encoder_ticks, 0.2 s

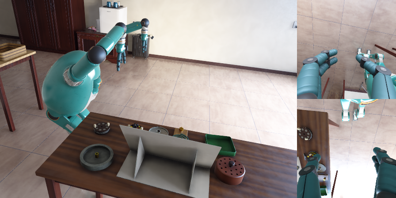R joints 157 67 -78 108 134 -103 -9, 356 -106 1129, 0 0 -100, 0 100 0, 126, tips 0 -75 146, 12 74 147, -12 74 147. L joints 151 102 -96 90 -71 114 -69, 443 452 1080, 0 0 -100, 0 -100 0, 45, tips 0 32 145, 12 -30 147, -12 -30 147. Torso joints 362. Base. Camera 651 -1470 1633, -6 88 -47, 99 10 6
3831,2810,1161,3279,3576,875,1951,126,0,-75,146,12,74,147,-12,74,147,3772,3208,961,3069,1245,3344,1263,45,0,32,145,12,-30,147,-12,-30,147,362,0,0,2048

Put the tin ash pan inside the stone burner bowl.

3830,2811,1161,3278,3576,874,1949,126,0,-75,146,12,74,147,-12,74,147,3771,3207,961,3069,1245,3343,1264,46,0,32,145,12,-31,147,-12,-31,147,362,46,25,1967
